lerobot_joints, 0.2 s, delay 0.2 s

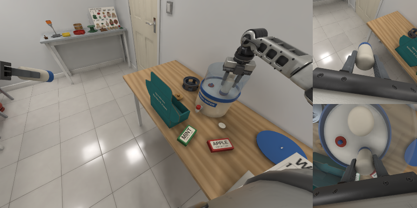R joints 61 64 -51 68 -107 97 37, 470 -509 222, 0 0 -100, -63 -78 0, 41. L joints 58 61 -39 100 -102 64 -1, 567 287 364, 66 -37 -65, -50 -87 0, 41. Torso joints 484. Base. Camera 117 -23 577, 66 -20 -73, -29 -96 0
{"right_j1.pos": 61.4, "right_j2.pos": 63.8, "right_j3.pos": -50.7, "right_j4.pos": 67.7, "right_j5.pos": -106.5, "right_j6.pos": 97.3, "right_j7.pos": 37.4, "right_grip.pos": 37, "left_j1.pos": 57.7, "left_j2.pos": 61.4, "left_j3.pos": -39.1, "left_j4.pos": 99.8, "left_j5.pos": -101.6, "left_j6.pos": 64.4, "left_j7.pos": -0.8, "left_grip.pos": 37, "t1.pos": 484.3, "forward.pos": 0.0, "left.pos": 0.0, "turn_left.pos": 0.0}

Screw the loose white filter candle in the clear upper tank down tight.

{"right_j1.pos": 59.6, "right_j2.pos": 63.2, "right_j3.pos": -47.6, "right_j4.pos": 67.6, "right_j5.pos": -107.6, "right_j6.pos": 98.1, "right_j7.pos": 88.3, "right_grip.pos": 28, "left_j1.pos": 57.7, "left_j2.pos": 61.4, "left_j3.pos": -39.0, "left_j4.pos": 99.8, "left_j5.pos": -101.5, "left_j6.pos": 64.3, "left_j7.pos": -0.8, "left_grip.pos": 28, "t1.pos": 484.3, "forward.pos": -0.2, "left.pos": 0.0, "turn_left.pos": 0.0}
